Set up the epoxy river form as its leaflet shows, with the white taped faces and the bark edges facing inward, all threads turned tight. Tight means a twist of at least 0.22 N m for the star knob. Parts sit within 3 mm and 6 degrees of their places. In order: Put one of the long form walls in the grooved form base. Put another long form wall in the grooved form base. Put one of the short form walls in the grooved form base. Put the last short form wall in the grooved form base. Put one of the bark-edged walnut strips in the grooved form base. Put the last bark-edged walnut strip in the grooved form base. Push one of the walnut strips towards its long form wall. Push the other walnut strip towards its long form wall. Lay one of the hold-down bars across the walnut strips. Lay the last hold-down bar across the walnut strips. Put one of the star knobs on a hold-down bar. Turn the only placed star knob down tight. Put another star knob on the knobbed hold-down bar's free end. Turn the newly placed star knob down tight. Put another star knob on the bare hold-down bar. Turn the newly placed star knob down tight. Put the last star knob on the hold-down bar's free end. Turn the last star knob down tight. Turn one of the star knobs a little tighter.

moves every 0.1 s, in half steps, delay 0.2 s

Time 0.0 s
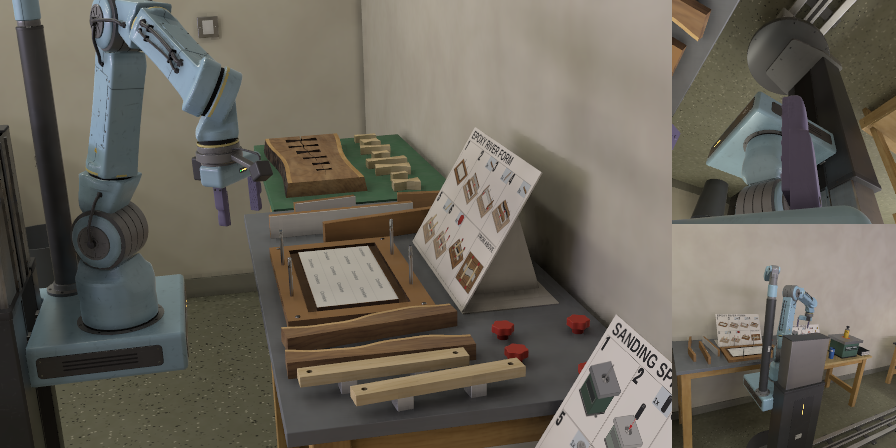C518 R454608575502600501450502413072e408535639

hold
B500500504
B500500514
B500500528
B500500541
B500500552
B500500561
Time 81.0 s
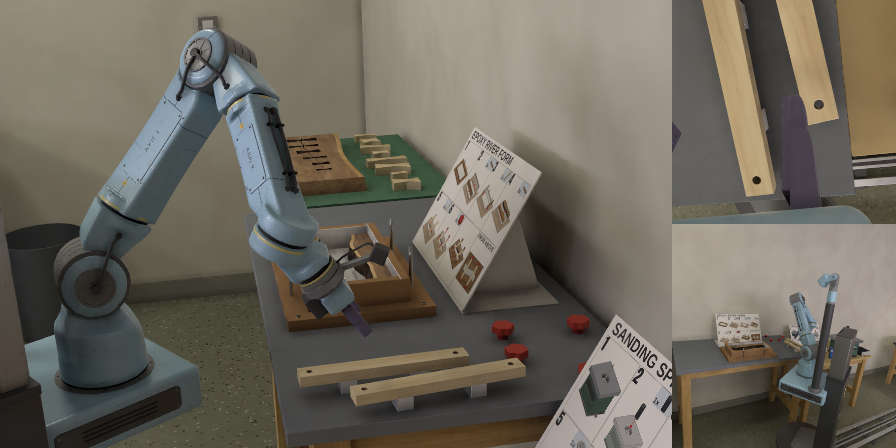C518 R506648557555583510519500402063e453552608

R522564538
R518554526
R515546514
R513544508
R511540505
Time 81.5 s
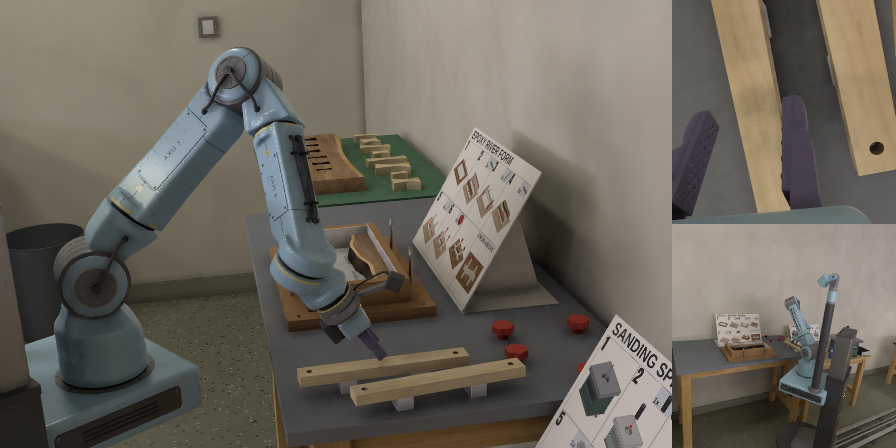C518 R512664566555583510519499402044e463562612

R508532501
R504518502
R501506502
hold
R500500500500498500460
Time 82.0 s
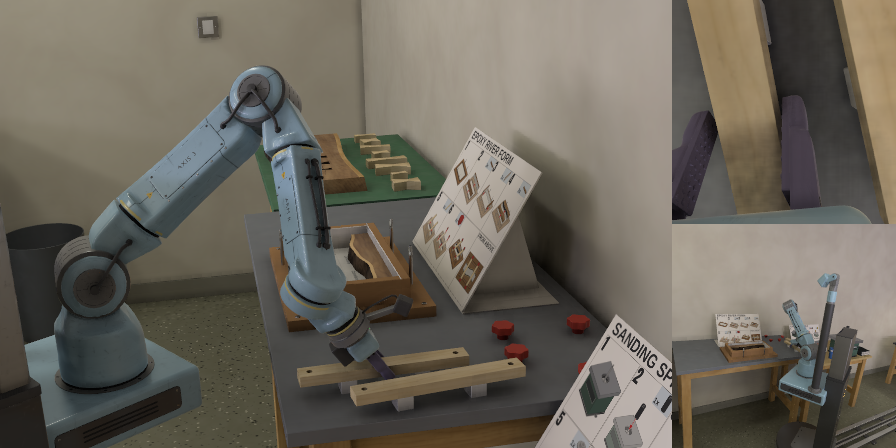C518 R514672567555583510519500402044e468568612

R500500500500498500460
R500500500500500500460
R500500500500500500465
hold
hold
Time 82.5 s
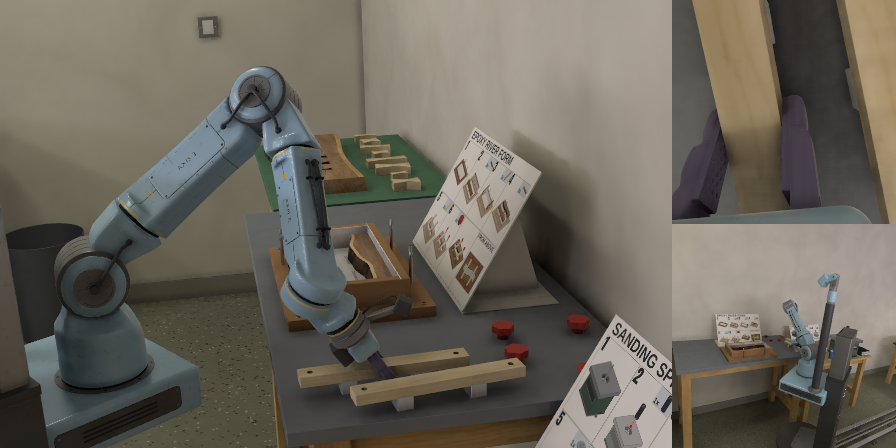C518 R514672567555583510519499402032e468568612

hold
hold
R500484500
R500464500e479478508
R500436500
R501414502
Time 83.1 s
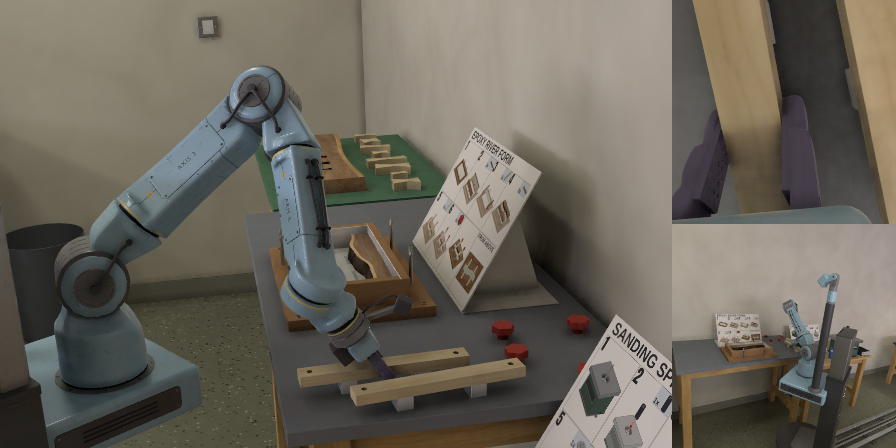C518 R514670567555583510519499402031e466565613

R499400506
R497402517
R495424548
R491450577500502500500e427464542
R487476597e434476549
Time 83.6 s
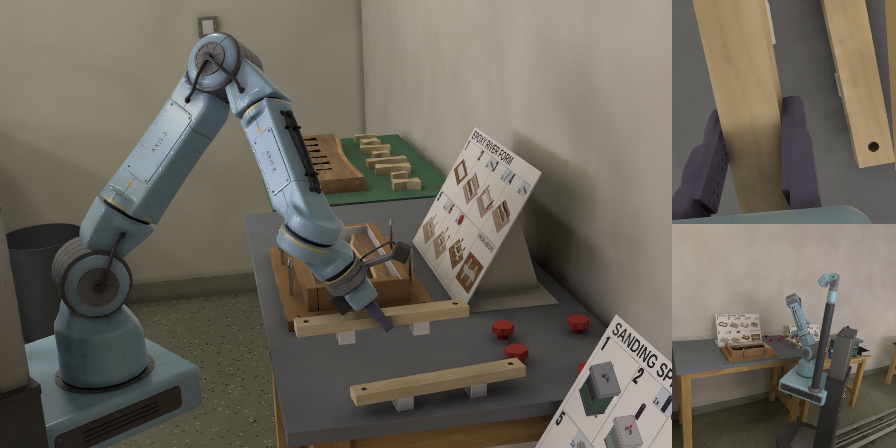C518 R514646570555583510519499402031e446549615

R485494601
R488500601
R488500604
R485500604
R485500604e453496538
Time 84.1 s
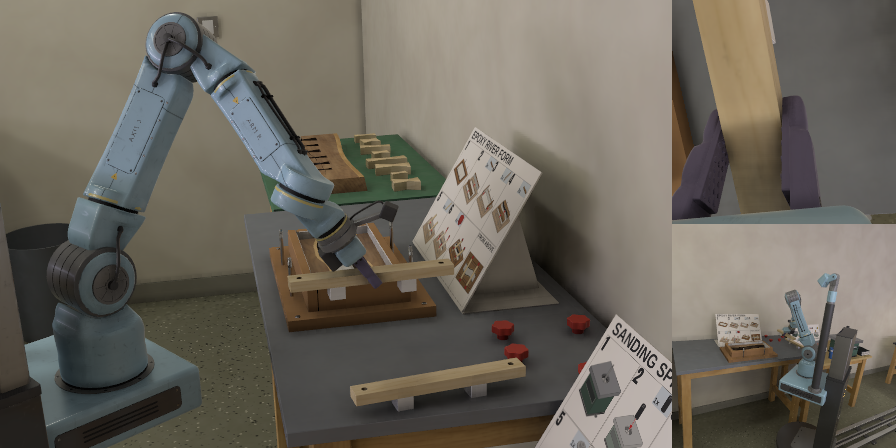C518 R510642597555583510519499402031e430545627

R486500605e456500538
R486500605e459502536
R485498601500502500500
R487498602
R486500605
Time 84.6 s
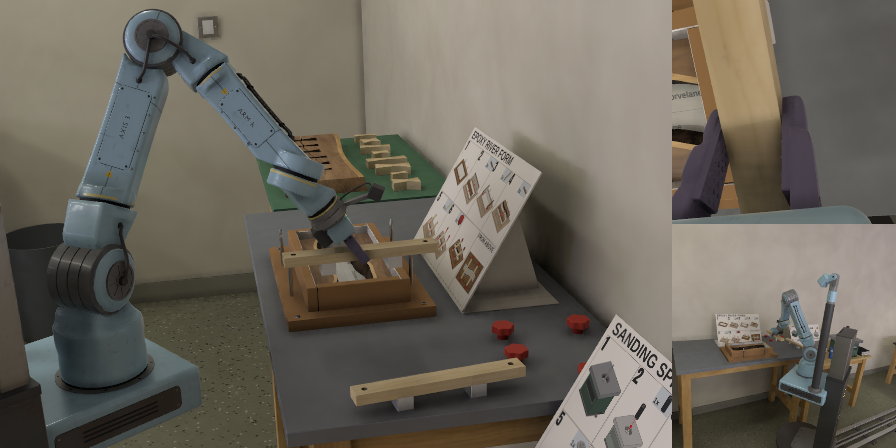C518 R506642625555583509518499402031e418544637

R487500602
R487500602
R487500602
R487498602
R487498602500502500500
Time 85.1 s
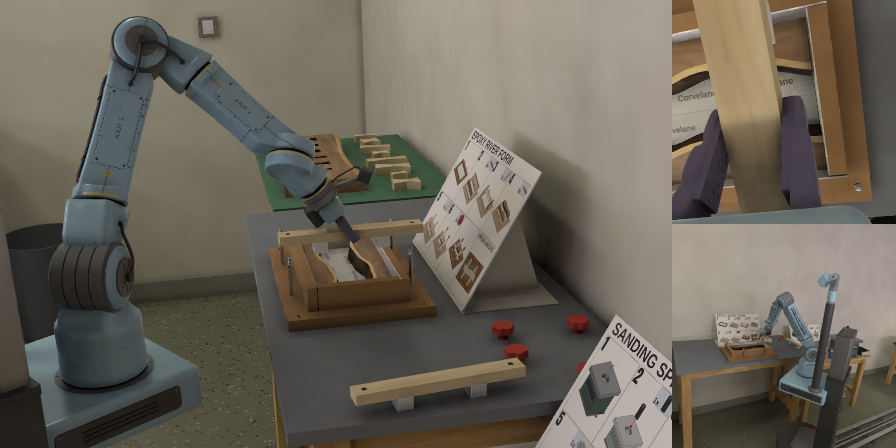C518 R502642654556583509518499402031e407551653

R487500602
R487500602
R487498602
R487502602
R488516587
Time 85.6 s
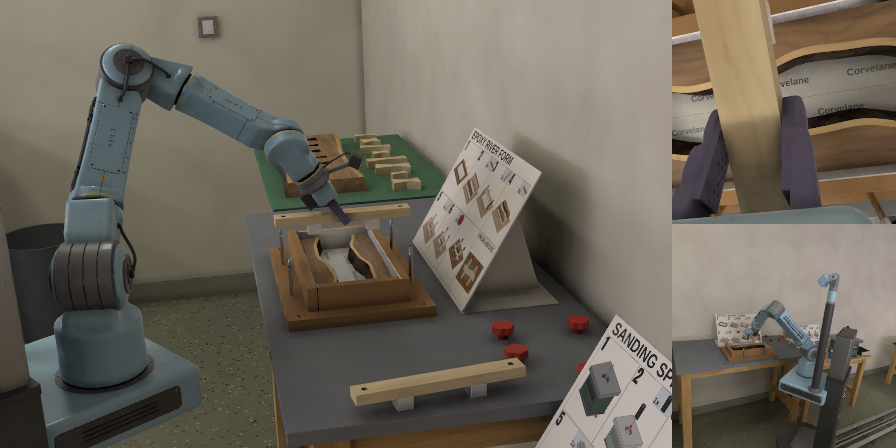C518 R498642683556583509517499401031e395567671

R491528567502502499500
R496534539
R498532514
R500518500
hold
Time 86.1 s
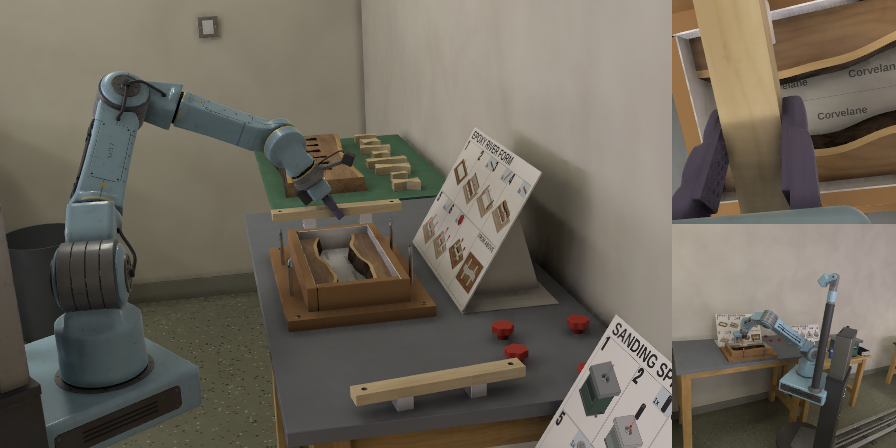C518 R496648701556582508516499401031e393578679

R500500500
hold
R500500500
R498504501
R498508501
R498510501
R500510500
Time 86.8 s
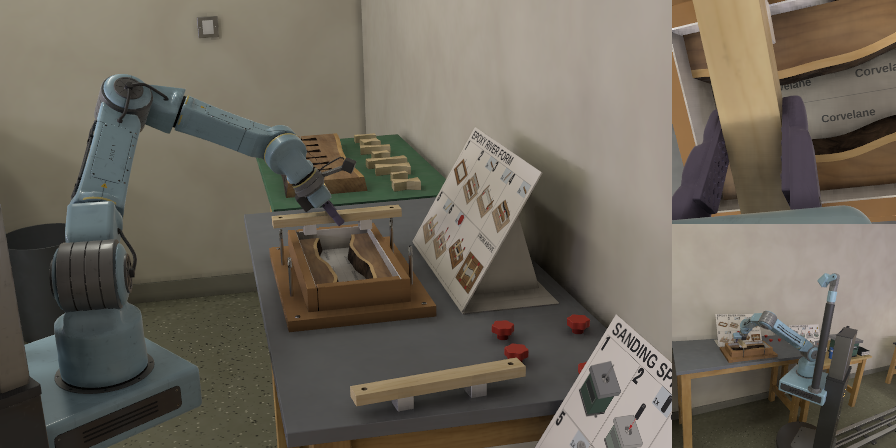C518 R495650701556582509516499401031e393578680

R498506501
R497502502
R497502500
R499502496
R500504497
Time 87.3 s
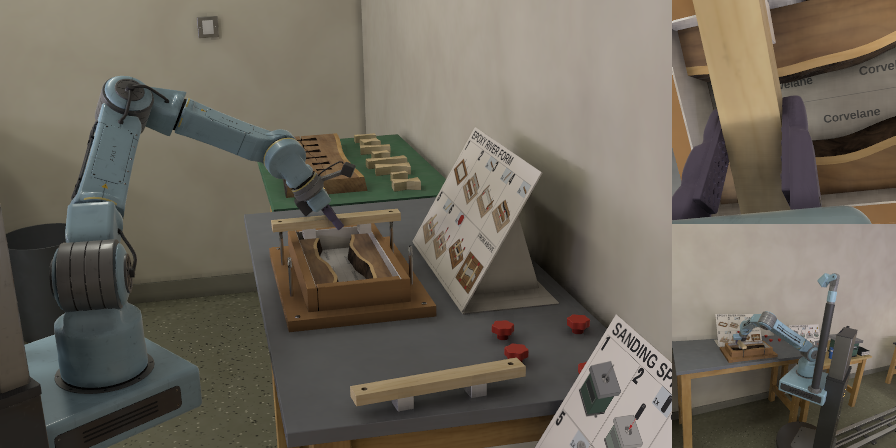C518 R495652701556582509516499401031e393579680

R501506502
R501506502
hold
hold
hold
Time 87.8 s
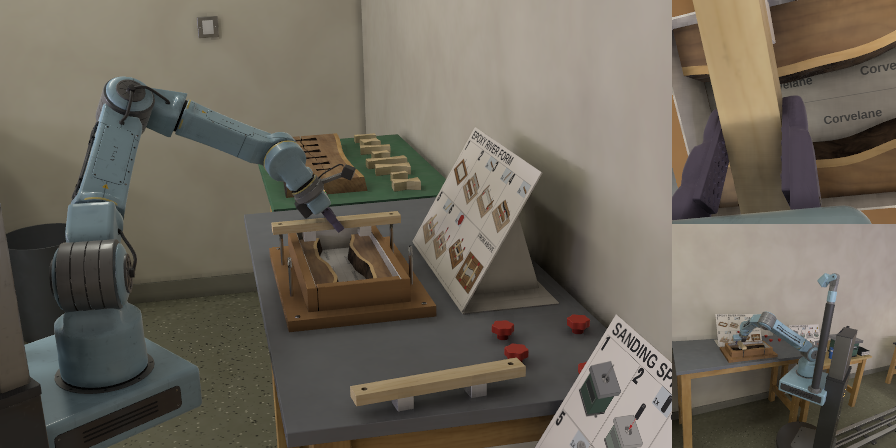C518 R495654701556582509516499401031e393579680

R500506500
R500514500
R500518500
R500518500
R500514500
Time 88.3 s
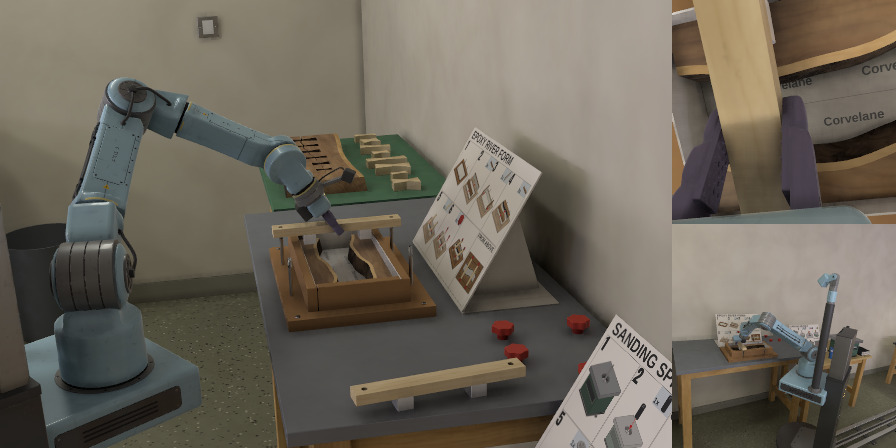C518 R495656701556582509516499401031e394580681

R500512500
R500508500
R500504500
R500502500
hold
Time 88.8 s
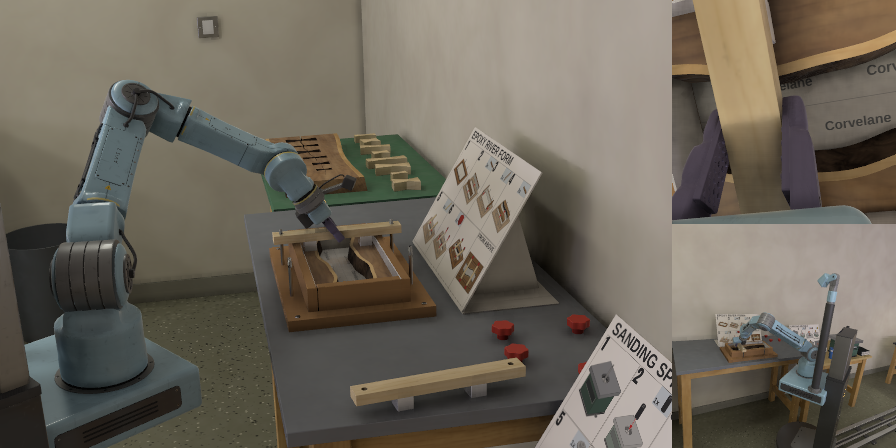C518 R495659701556582509516500401031e395581682

hold
R500502500498500501510
R500502500500500500509
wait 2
R500496500
R499490498
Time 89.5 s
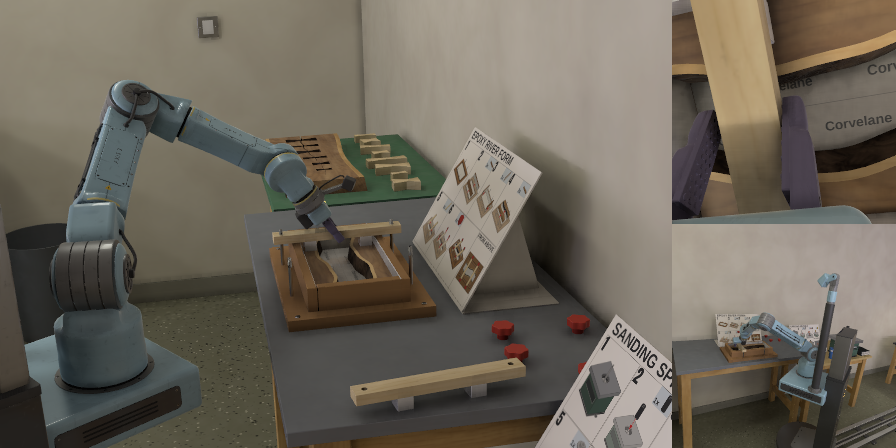C518 R495659701556582509516499401040e395581682

R500476497
R500460497
R503446490498500501532
R506438477
R513452449500498503500
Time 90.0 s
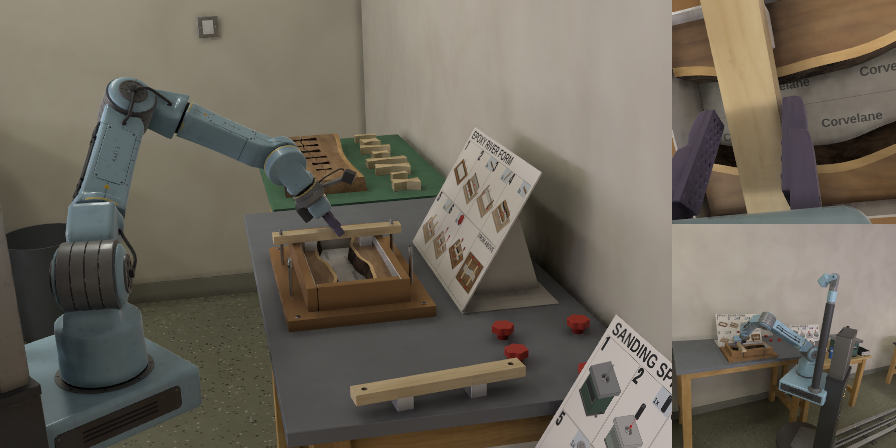C518 R495653700556582509516499401040e393578679

R521478419501498504500
R527498400501498504500e544452459
R527504396498498504500e549456455
R526502398498498504500e553456450
R528502397499498506500
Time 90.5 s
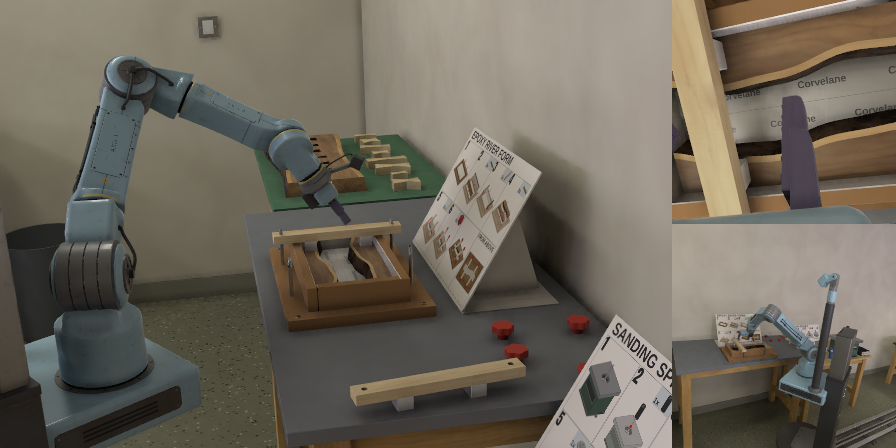C518 R500645681553584509518499402072e402565669

R528502397499498506500
R526502398
R527502396501498504500
R528500397499498506500
R528500397499498506500
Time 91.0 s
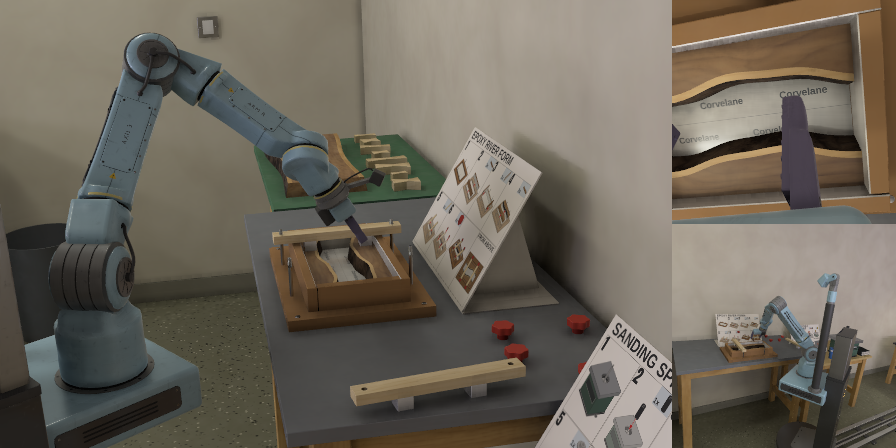C518 R508645653550586509520499402072e418554653

R525502397
R527502396498500504500
R526502398499498506500
R528502397499498506500e556506461
R527500396498498504500e554510462
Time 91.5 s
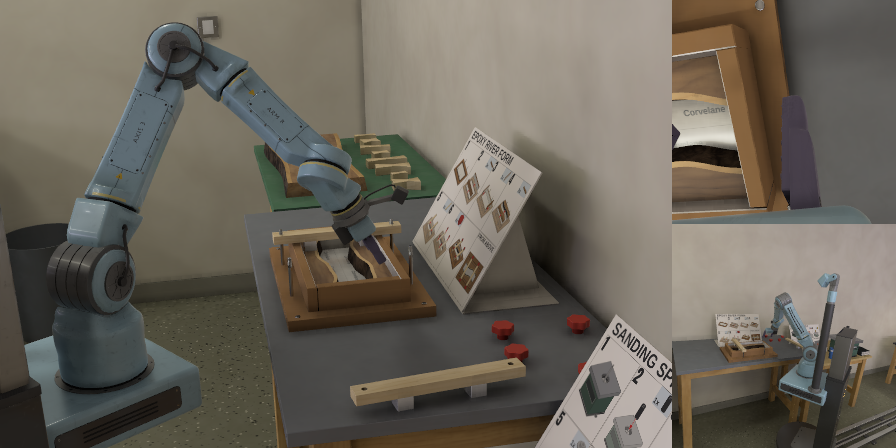C518 R516646624546589509521499402072e432551639

R526502398498498504500e554510459
R527502396501498504500e557512452
R530500396501498504500
R528500397498498504500
R527502396498498504500
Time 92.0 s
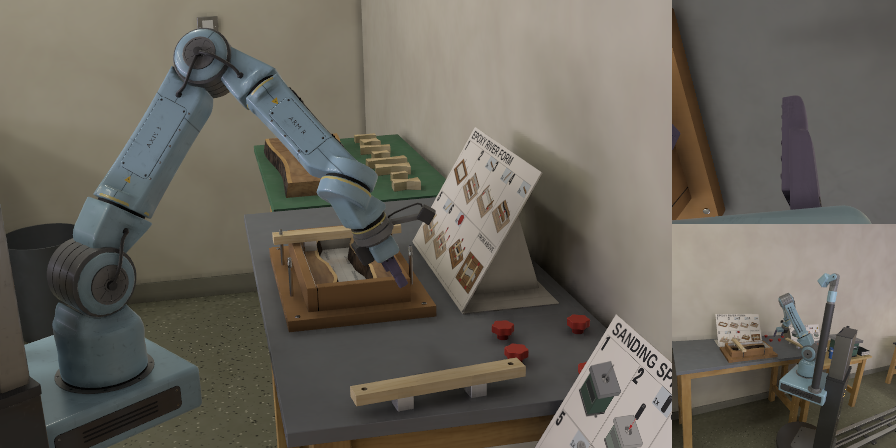C518 R523646596541591510524500403072e448555627

R527502396498500504500
R527502396498500504500
R526502398501498504500
R526500398501498504500
R526500398498498504500
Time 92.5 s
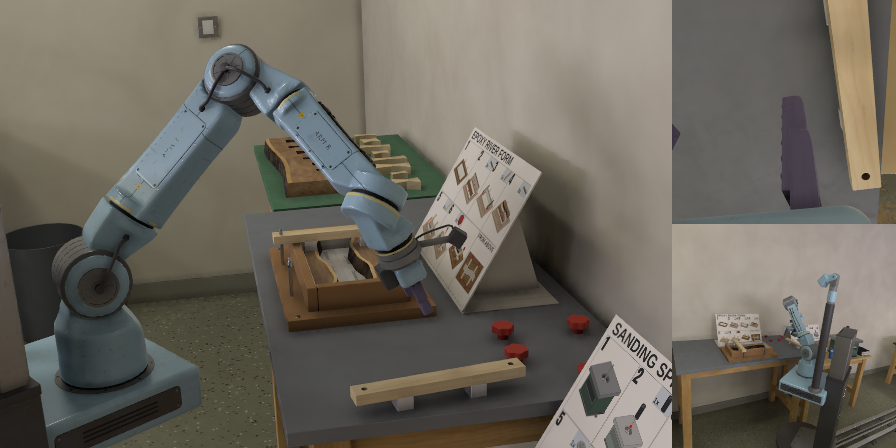C518 R531647567537592509525499403072e462561611

R521502419498498504500
R516502442
R509500467
R502500486
R502498499
